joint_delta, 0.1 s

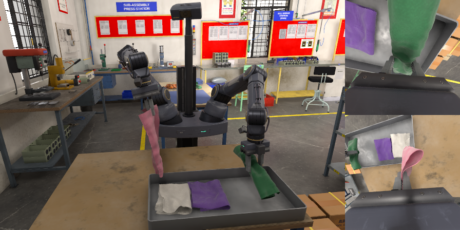R joints 24 26 38 74 -26 79 17, 531 -246 372, 13 20 -97, -6 -98 -21, 3. L joints 4 59 16 61 -40 62 -147, 644 179 141, 10 1 -100, -19 98 -1, 46. Torso joints 579. Base. Camera 1446 -225 665, -95 7 -32, 8 100 -3

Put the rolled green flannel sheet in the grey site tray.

R500500500500499500500498 L501519510471492510440491
